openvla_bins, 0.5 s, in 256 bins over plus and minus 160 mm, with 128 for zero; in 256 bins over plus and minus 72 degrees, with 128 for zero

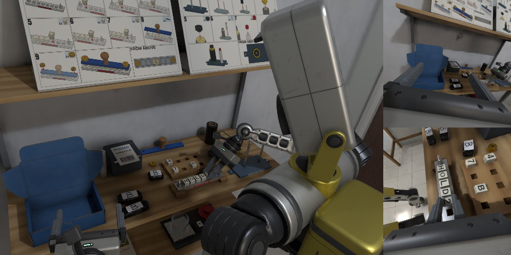R 64 173 1122, -64 76 10, -48 -50 72, 23. L -219 186 639, -26 -47 84, 96 -3 29, 110. Base. Camera 774, 9 -85 -52

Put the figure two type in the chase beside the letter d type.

128 129 128 128 128 128 79 128 128 128 128 128 128 255 128 128 128
